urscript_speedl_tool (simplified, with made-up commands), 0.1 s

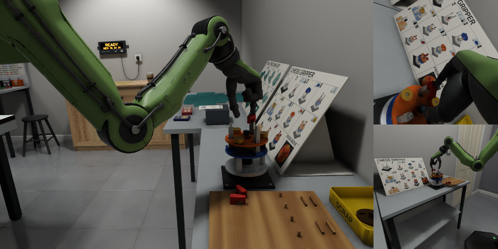R 146 164 683, 8 99 -11, 80 0 60, 29, tips 15 16 124, 15 77 125, 6 43 74, -10 40 66. Base. Camera 352, -1 27 96, 100 5 0

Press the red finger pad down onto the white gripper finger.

speedl(in_tool([0.007, -0.008, 0.017, 0.00, 0.00, 0.00]), a=5)
rq_move(179)
set_thumb([0.000, 0.000, 0.000])
set_index([0.000, 0.000, 0.000])
set_middle([0.000, 0.000, 0.000])
set_ring([0.000, 0.000, 0.000])
set_base([0.000, 0.000, 0.00])
